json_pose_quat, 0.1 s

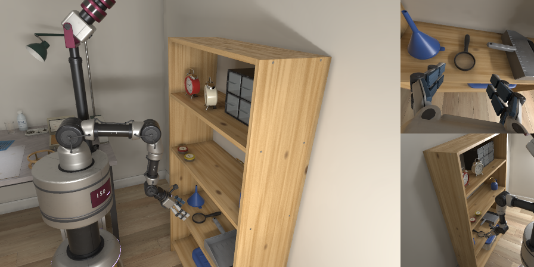R 469 293 572, 58 40 -71, 57 -82 0, 104. Camera 955 -910 1616, -29 87 -40, 94 33 3
{"arm": {"position": [0.469, 0.293, 0.572], "rotation": [0.115, -0.882, -0.275, -0.366], "gripper": 0.104}}

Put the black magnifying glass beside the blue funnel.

{"arm": {"position": [0.453, 0.276, 0.579]}}
